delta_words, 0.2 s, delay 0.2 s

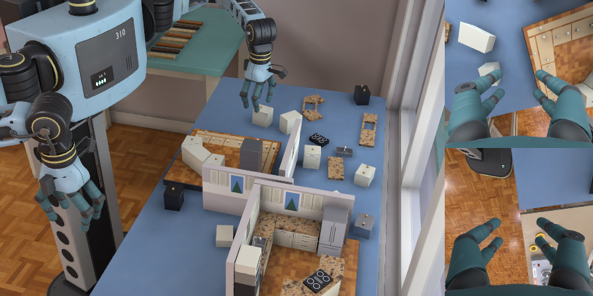R -288 667 704, 0 100 0, 92 0 -40, 56, tips 19 -36 131, 19 36 131, -19 36 131, -19 -36 131. L 102 764 1291, -1 100 -1, -57 -1 -82, 50, tips 19 33 131, 19 -33 131, -19 -33 131, -19 33 131. Base. Camera 894, 0 59 81, 100 0 0

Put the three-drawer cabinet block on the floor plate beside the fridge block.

R right 0 open 1t500500500i500500500m500500500r500499500 L right 25 down 33 away 79 ccw 4 tipright 1 close 1t500500500i500500500m500500500r500500500
